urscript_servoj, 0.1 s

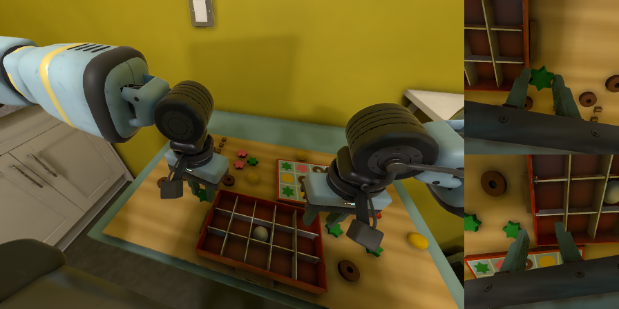R joints 132 34 -92 121 -81 89 -104, 415 -111 76, 0 0 -100, -18 98 0, 37. L joints 147 38 -108 124 105 -78 70, 410 143 80, 0 0 -100, 19 98 0, 32. Torso joints 324. Base. Head 15 44. Camera 220 22 409, 70 19 -69, 27 -96 0
servoj([2.3083, 0.6002, -1.6020, 2.1084, -1.4191, 1.5564, -1.8141]) # right
rq_move(169) # right
servoj([2.5728, 0.6711, -1.8825, 2.1695, 1.8322, -1.3628, 1.2289]) # left
rq_move(182) # left
set_torso([0.324])
set_base([0.000, 0.000, 0.0000])
set_head([0.2700, 0.7626])

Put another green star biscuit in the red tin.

servoj([2.3052, 0.7075, -1.6122, 2.1085, -1.4304, 1.5652, -1.9820]) # right
servoj([2.5644, 0.5618, -1.8758, 2.0949, 1.8496, -1.3419, 1.3877]) # left
rq_move(184) # left
set_base([0.000, 0.000, -0.0001])
set_head([0.2709, 0.7615])
